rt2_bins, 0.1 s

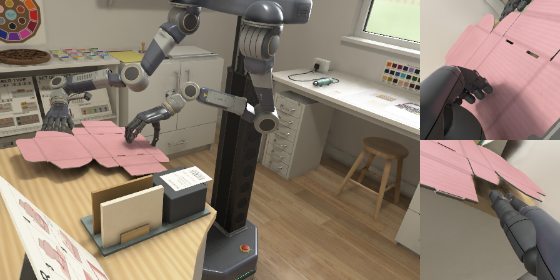R 576 -221 776, 16 38 -91, 37 83 41, 30, tips 56 104 75, 27 145 96, 5 154 102, -18 145 97, -40 120 89. L 383 16 838, 30 6 -95, -92 28 -27, 76, tips 15 -1 124, 21 -93 125, 4 -92 125, -12 -93 122, -28 -94 108. Base. Camera 916 985 1389, -59 -68 -43, -78 62 10

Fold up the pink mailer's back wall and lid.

0 130 139 128 127 128 133 174 128 128 128 128 128 128 128 128 128 128 128 128 128 128 128 128 128 128 128 128 128 54 128 128 129 128 128 128 128 128 128 128 128 128 128 128 128 128 128 128
